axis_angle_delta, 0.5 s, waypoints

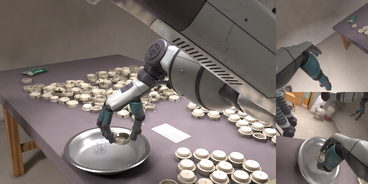R 246 -480 783, 1 0 -100, 51 86 0, 42, tips 22 27 153, 30 89 154, 6 90 154. L 775 -37 947, 0 0 -100, -100 0 0, 119, tips 21 14 152, 30 -130 154, 6 -130 154. Camera -332 -60 1176, 73 -60 -34, -63 -78 2

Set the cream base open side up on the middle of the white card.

right position: 2.7 -19.4 -0.6; rotation: 0.02 0.02 -1.00 14.2; gripper: 2.8; thumb: 0.1 1.0 -0.2; index: 0.0 -0.7 -0.1; middle: 0.0 -0.4 -0.1
left position: 0.0 0.0 0.0
